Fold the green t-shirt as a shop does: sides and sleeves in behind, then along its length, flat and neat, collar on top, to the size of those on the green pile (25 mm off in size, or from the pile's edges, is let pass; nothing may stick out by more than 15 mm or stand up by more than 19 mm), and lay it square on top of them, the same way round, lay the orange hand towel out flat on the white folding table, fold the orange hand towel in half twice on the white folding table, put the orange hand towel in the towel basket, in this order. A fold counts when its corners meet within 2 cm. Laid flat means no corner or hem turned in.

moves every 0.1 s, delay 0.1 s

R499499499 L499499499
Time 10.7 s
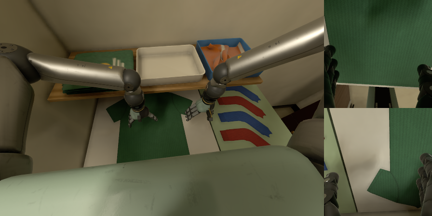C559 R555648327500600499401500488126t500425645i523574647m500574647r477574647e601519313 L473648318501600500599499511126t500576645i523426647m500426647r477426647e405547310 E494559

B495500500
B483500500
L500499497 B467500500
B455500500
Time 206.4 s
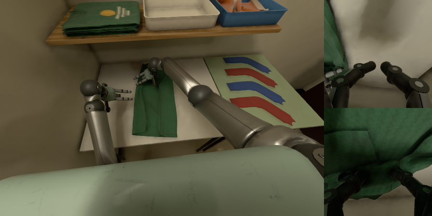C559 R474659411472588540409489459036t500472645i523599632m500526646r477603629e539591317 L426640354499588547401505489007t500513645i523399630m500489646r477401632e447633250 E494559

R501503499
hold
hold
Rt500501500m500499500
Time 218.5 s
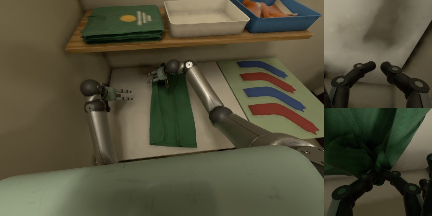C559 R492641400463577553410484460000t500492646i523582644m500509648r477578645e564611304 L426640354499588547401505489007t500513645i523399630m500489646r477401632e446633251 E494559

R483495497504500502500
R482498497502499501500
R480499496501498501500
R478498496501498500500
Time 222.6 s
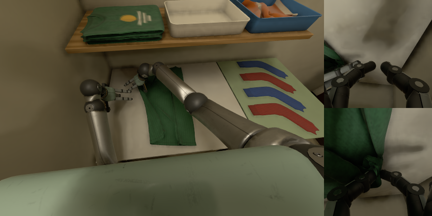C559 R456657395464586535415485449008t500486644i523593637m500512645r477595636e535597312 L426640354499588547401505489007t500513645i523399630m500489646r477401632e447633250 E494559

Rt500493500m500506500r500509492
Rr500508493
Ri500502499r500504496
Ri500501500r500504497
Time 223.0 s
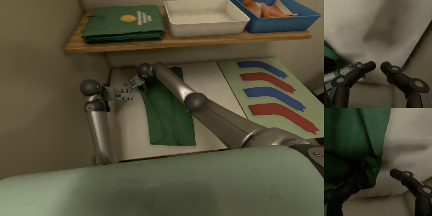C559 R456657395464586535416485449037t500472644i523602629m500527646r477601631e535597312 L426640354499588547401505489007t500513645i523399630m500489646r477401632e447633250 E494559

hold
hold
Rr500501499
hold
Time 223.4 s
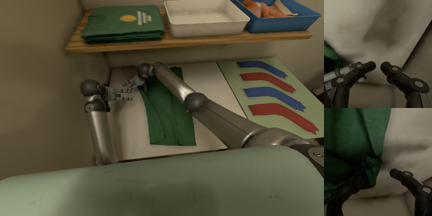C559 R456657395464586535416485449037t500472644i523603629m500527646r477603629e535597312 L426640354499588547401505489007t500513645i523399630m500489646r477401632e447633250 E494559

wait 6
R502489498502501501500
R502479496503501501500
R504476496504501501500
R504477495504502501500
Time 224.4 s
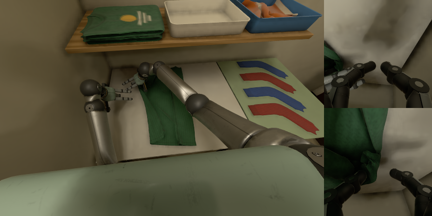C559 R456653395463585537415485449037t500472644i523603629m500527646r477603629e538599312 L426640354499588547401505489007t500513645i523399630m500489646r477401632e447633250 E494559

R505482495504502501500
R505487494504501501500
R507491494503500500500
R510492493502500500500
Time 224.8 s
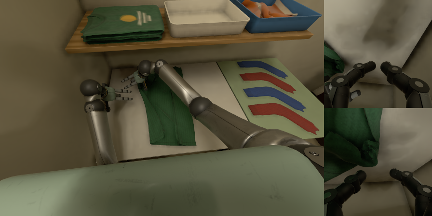C559 R458644393463582544414488450037t500472644i523603629m500527646r477603629e543603310 L426640354499588547401505489007t500513645i523399630m500489646r477401632e447633250 E494559

R513493492502500500500
R517494491e510512492
R521495490501500500500
R522495489502501500500
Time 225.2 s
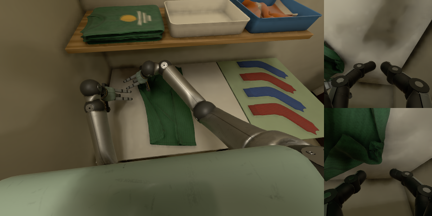C559 R463642390463581545414489450037t500472644i523603629m500527646r477603629e547607307 L426640354499588547401505489007t500513645i523399630m500489646r477401632e447633251 E494559

R525495489502501499500
R526496488502500499500
R528497488
R527498489501500500500
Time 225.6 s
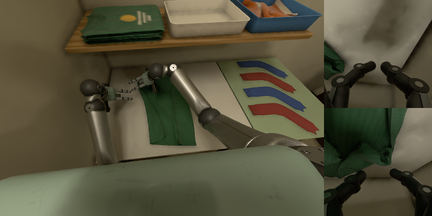C559 R475640385464580548414491450037t500472644i523603629m500527646r477603629e555614301 L426640354499588547401505489007t500513645i523399630m500489646r477401632e447633251 E494559

R527498489501500500500
R527499488501500500500
R527499489501500500500
R525499490501500500500
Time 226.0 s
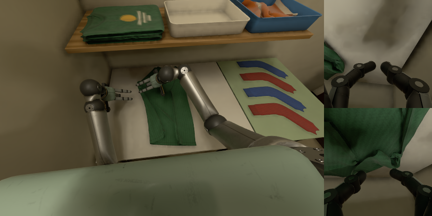C559 R486640381464579549414492450037t500472644i523603629m500527646r477603629e560617297 L426640354499588547401505489007t500513645i523399630m500489646r477401632e447633251 E494559

R516499493
hold
hold
hold
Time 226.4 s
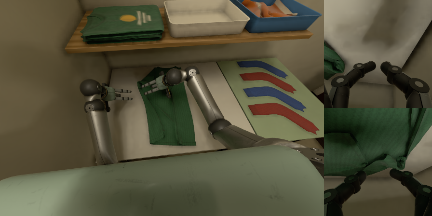C559 R493640378464578550414492450037t500472644i523603629m500527646r477603629e564619294 L426640354499588547401505489007t500513645i523399630m500489646r477401632e446633251 E494559

hold
hold
R491499502499500499500t500502500m500497500
R482500504t500504500m500496500
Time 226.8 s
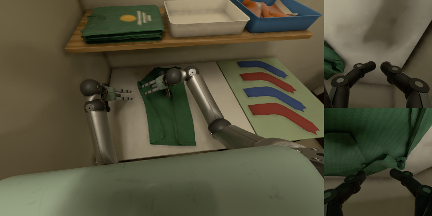C559 R492640378464579550414492450037t500472644i523603629m500527646r477603629e564619294 L426639354499588547401505489007t500513645i523399630m500489646r477401632e446633251 E494559

R477501505498499499500m500496500
R477502506t500504500m500496500
R476503507498499499500m500495499
R476504507497499499500t500511497i500497502m500483494r500496504
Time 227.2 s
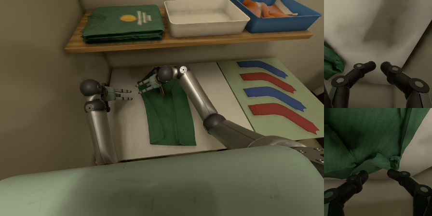C559 R482641381465581547414492449028t500476644i523603629m500522646r477603629e559616298 L426640354499588547401505489007t500513645i523399630m500489646r477401632e447633251 E494559

R476505508497499500500t500501501i500500499m500500501r500500499
R477506508497500500500t500505499i500499500m500493498r500498501
R479507508497500499500t500496502i500502498m500508503r500502498
R480508508498499499500
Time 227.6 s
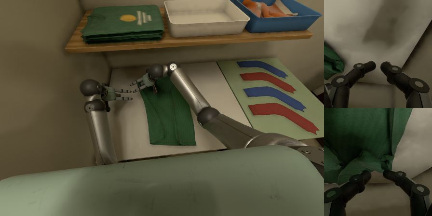C559 R471644386465584542414490449017t500480644i523601630m500515645r477601630e549610305 L426640354499588547401505489007t500513645i523399630m500489646r477401632e446633251 E494559

R483510508497499499500t500497501i500501500
R485511507497499500500i500501500
R487512507497499500500
R490513506497500499500
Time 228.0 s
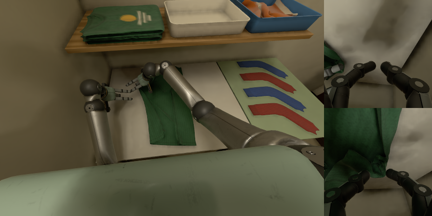C559 R464650389466586538415489448025t500478645i523603629m500521646r477603629e544605309 L426640354499588547401505489007t500513645i523399630m500489646r477401632e447633251 E494559

R495507503
hold
R501499499
hold
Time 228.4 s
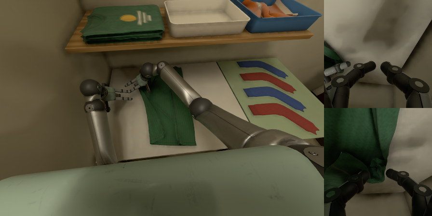C559 R462652390467587536415489449025t500478645i523603629m500521646r477603629e542603310 L426640354499588547401505489007t500513645i523399630m500489646r477401632e447633251 E494559

R501500499t500502500m500499500
R500503499t500503499m500496499
R500506499500500501500t500509497i500498502m500488496r500496504
R501507500t500501500i500499500m500499500r500500501
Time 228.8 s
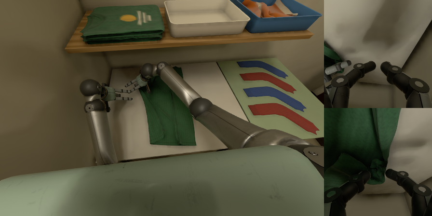C559 R462653390466587536415489449022t500479645i523603629m500519646r477603629e542603310 L426640354499588547401505489007t500513645i523399630m500489646r477401632e447633251 E494559

R501509500t500505499i500499501m500493498r500498502
R500509500t500497501i500501498m500505502r500501499
R500509500t500498501i500504497
R500508500i500503497
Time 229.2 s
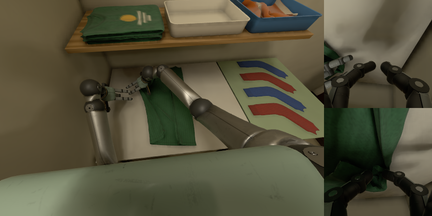C559 R462657391466587536415488449015t500482644i523600631m500515645r477600631e542604309 L426640354499588547401505489007t500513645i523399630m500489646r477401632e447633251 E494559

R501507499499500500500r500503498
R501504499i500501499
hold
Rr500501499
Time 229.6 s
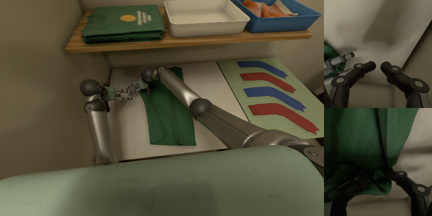C559 R462660391466587536415488449019t500481645i523603629m500518646r477602630e542603309 L426640354499588547401505489007t500513645i523399630m500489646r477401632e447633251 E494559

Rt500499500
Rt500501500m500499500
Rt500504500m500496500
hold
Rt500504500
Rt500504500m500496500
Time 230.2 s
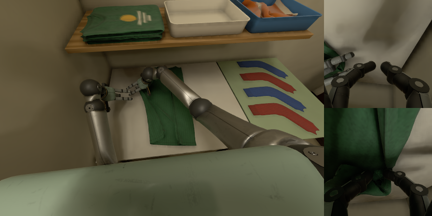C559 R462660391466587536415488449013t500484645i523603629m500514646r477603629e542603309 L426640354499588547401505489007t500513645i523399630m500489646r477401632e447633251 E494559

Rt500504500
Rt500504500m500496500
Rt500504500m500496500
Rt500504500m500496500
Rt500504500m500496500
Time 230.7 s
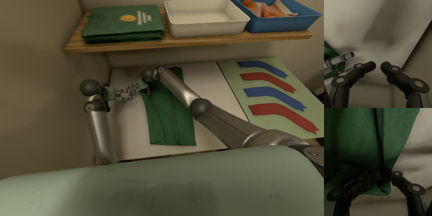C559 R462660391466587536415488449005t500488645i523603629m500511646r477603629e542603309 L426640354499588547401505489007t500513645i523399630m500489646r477401632e447633251 E494559

Rt500504500m500496500
Rt500505500m500496500
Rt500505500m500495500
Rt500505500
Rt500506499m500493499
Rt500503499m500495498
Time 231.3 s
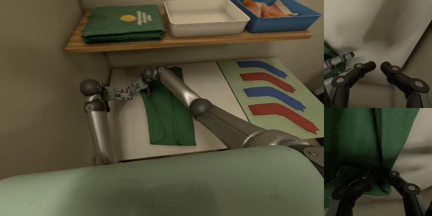C559 R462660391466587536415488449000t500492646i523603629m500508648r477603629e542603309 L426640354499588547401505489007t500513645i523399630m500489646r477401632e447633251 E494559

Rt500515492i500497503m500477487r500497503
Rt500527483i500494505m500461472r500494505
Rt500534476i500494505m500452459r500494505
Ri500494505m500456463r500494505
Rt500531478i500494505r500494505
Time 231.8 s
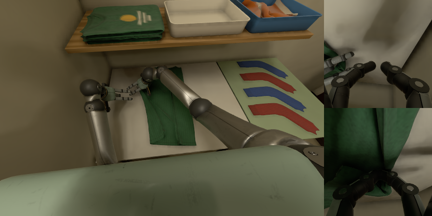C559 R462660391466587536415488449000t500495644i523597634m500504646r477597634e542603309 L426640354499588547401505489007t500513645i523399630m500489646r477401632e447633251 E494559

Ri500494505m500456462r500494505
Ri500493505r500493505
hold
hold
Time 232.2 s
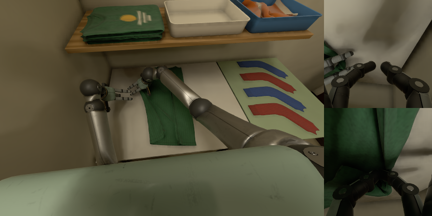C559 R462660391466587536415488449000t500495644i523590639m500505647r477590640e542603309 L426640354499588547401505489007t500513645i523399630m500489646r477401632e447633251 E494559

Ri500498501r500498501
Ri500498501m500454461r500497501
Ri500497502r500497502
Ri500496502r500496502
Rr500495503
Ri500499501r500498501
Ri500498501r500498501
hold
R500498499i500501499
R501493499501500501500i500500499r500498501
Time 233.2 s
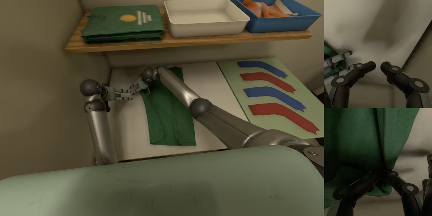C559 R462660391466587536415488449000t500495644i523582644m500505647r477582644e542603309 L426640354499588547401505489007t500513645i523399630m500489646r477401632e447633251 E494559

R502488498502500501500i500499500
R504486498502500501500i500497501
R504486498502500501500i500495502
R506489498502500501500
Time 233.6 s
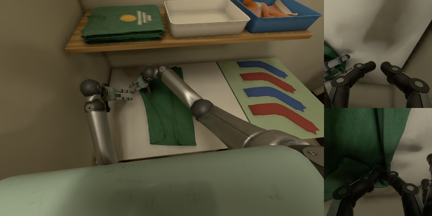C559 R463655391465585538415488448000t500495644i523581644m500505647r477581644e544605309 L426640354499588547401505489007t500513645i523399630m500489646r477401632e447633251 E494559

R507491497
R508492497501500501500t500518490i500502499m500470481r500501499
R509492497501500501500i500505498r500503498
R512493498501500501500t500516490i500502499m500472482r500500499
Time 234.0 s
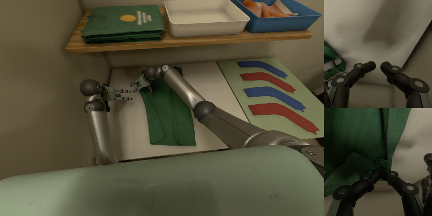C559 R466652390464584539415488448000t500495644i523579644m500506647r477581644e547606308 L426640354499588547401505489007t500513645i523399630m500489646r477401632e447633251 E494559

R514494498501500501500t500513492i500493503m500476486r500494503
R515495497501500501500t500510494i500493503m500481489e509507494
R516496497502500501500t500508495i500493503m500484491r500493503
R516497497t500504497i500493503m500491495r500493503
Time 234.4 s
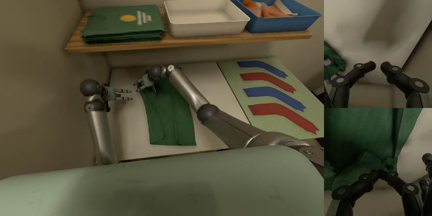C559 R472650389462583541415487448000t500494644i523576646m500505647r477577646e551609306 L426640354499588547401505489007t500513645i523399630m500489646r477401632e447633251 E494559

R516497497t500500498i500496501m500497498r500497501
R516498498501500501500t500500499i500506497r500506497
R515499498i500513494m500497499r500512495
R510499498i500515493m500497499r500513494
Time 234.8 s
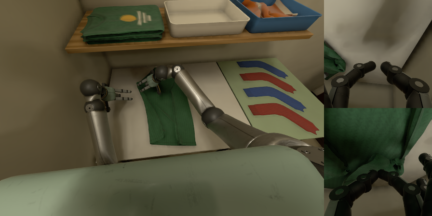C559 R479649388461582542416487448000t500492644i523577645m500506646r477578645e557612303 L426640354499588547401505489007t500513645i523399630m500489646r477401632e447633251 E494559

Ri500511495r500510494
Ri500507496r500507496
Ri500505498r500505497
Ri500503498
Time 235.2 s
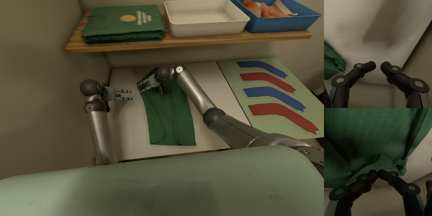C559 R480649388461582542416487448000t500492644i523588640m500506647r477588640e558612303 L426640354499588547401505489007t500513645i523399630m500489646r477401632e447633251 E494559

Rr500501499
R499499501500501499500t500500499i500501499m500499499r500502498
R496500504499503499500t500493500i500506495m500507500r500506495
R494501506497504499500t500486501i500511492m500515501r500511492
R493502508497504498500t500485501i500511492m500516501
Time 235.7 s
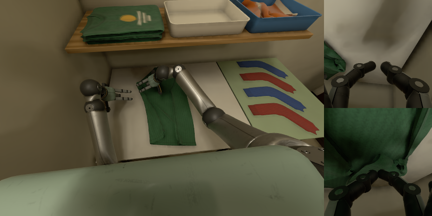C559 R479650390463583542414487450002t500489644i523593637m500509646r477593636e555611305 L426640354499588547401505489007t500513645i523399630m500489646r477401632e446633251 E494559

R492503508497504498500r500507495
R492502508496504498500t500494500i500503497m500505500r500504497
R493502507496504498500t500498500i500501499
R494501507497504498500m500499499
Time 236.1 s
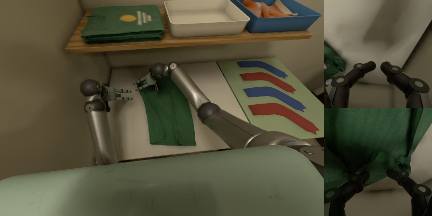C559 R475651394468586539411487456028t500477645i523601630m500522647r477602629e549606309 L426640354499588547401505489007t500513645i523399630m500489646r477401632e446633251 E494559

R496501505t500501500
R498500502500501499500i500503497
R500499499
hold
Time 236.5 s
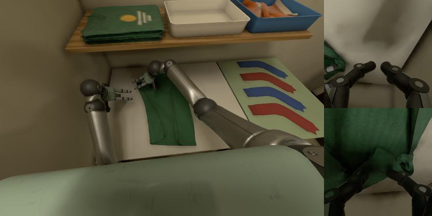C559 R474652396471588538409488459026t500477645i523601631m500521647r477602630e546604310 L426640354499588547401505489007t500513645i523399630m500489646r477401632e447633250 E494559

Rt500501500i500503497m500499500
R500501499
R500504499
R500506498
